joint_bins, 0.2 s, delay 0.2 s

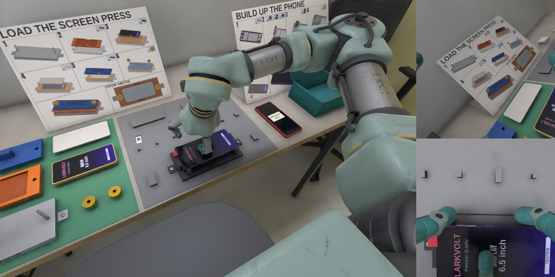R joints 96 45 -97 132 -139 101 -3, 441 -173 863, 33 1 -94, -46 -87 -17, 66, tips 0 -45 147, 39 22 146, -28 17 143. L joints 22 83 -20 125 -75 11 -116, 501 278 1047, 75 -66 -6, -66 -75 -1, 142, tips 0 82 147, 71 -41 147, -71 -41 147. Torso joints 254. Base. Head -27 49. Camera 89 -33 1287, 58 -30 -75, -45 -89 0

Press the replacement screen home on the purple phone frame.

128 128 128 128 128 128 128 160 128 128 128 128 128 128 125 129 127 128 128 128 128 128 128 128 255 128 128 128 128 128 128 128 128 128 128 128 128 128 128 128
